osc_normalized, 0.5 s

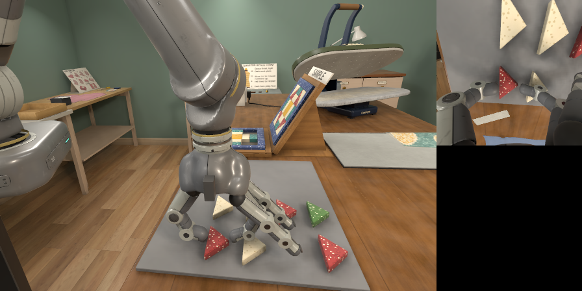R 461 -263 25, 1 0 -100, 92 -39 1, 37, tips 0 -31 158, 30 125 157, 0 29 160, -30 125 157. Base. Camera 365 -609 340, 26 89 -36, 95 -30 -4

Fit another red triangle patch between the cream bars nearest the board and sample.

[0.000, 0.000, -0.011, 0.000, 0.000, 0.000, 0.64, 0.000, 0.029, 0.000, 0.000, 0.000, 0.000, 0.000, -0.032, 0.001, 0.000, 0.000, 0.000, 0.000, 0.000, 0.000]
